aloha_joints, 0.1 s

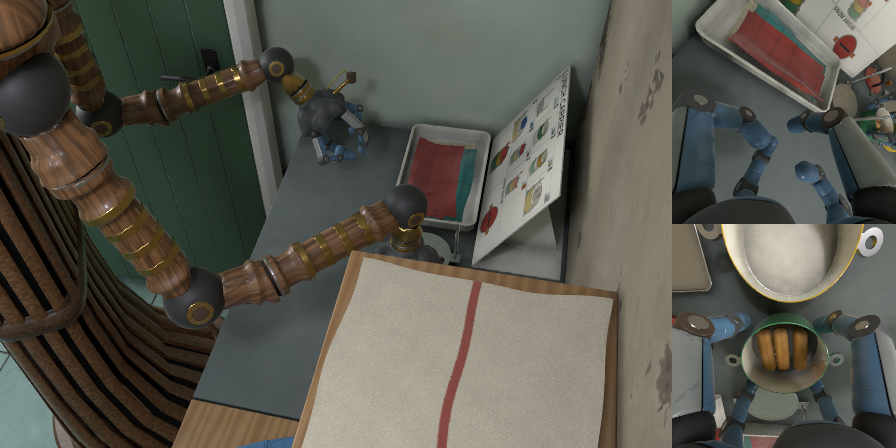R joints 49 20 -58 89 17 -99 -100, 634 -288 849, 0 0 -100, -35 94 0, 123, tips 0 -75 179, 67 0 179, 0 68 179, -67 0 178. L joints -30 -5 27 107 27 -68 138, 651 114 906, 52 -42 -74, 53 -52 67, 27, tips 0 20 172, 34 0 132, 0 -27 179, -34 0 132. Torso joints 541. Base. Camera 323 -1169 2155, 13 65 -75, 96 -27 -6
[-0.526, -0.085, 0.473, 1.861, 0.472, -1.179, 2.408, 0.14, 0.000, 0.020, 0.172, 0.034, 0.000, 0.132, 0.000, -0.027, 0.179, -0.034, 0.000, 0.132, 0.853, 0.355, -1.016, 1.545, 0.301, -1.730, -1.741, 0.63, 0.000, -0.075, 0.179, 0.067, 0.000, 0.179, 0.000, 0.068, 0.179, -0.067, 0.000, 0.178, 0.541, 0.000, 0.000, 0.000]

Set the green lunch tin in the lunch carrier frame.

[-0.526, -0.085, 0.473, 1.860, 0.472, -1.179, 2.408, 0.14, 0.000, 0.020, 0.171, 0.034, 0.000, 0.132, 0.000, -0.027, 0.180, -0.035, 0.000, 0.132, 0.854, 0.354, -1.017, 1.546, 0.299, -1.727, -1.741, 0.65, 0.000, -0.073, 0.179, 0.073, 0.000, 0.179, 0.000, 0.073, 0.179, -0.073, 0.000, 0.179, 0.541, 0.000, 0.000, 0.000]
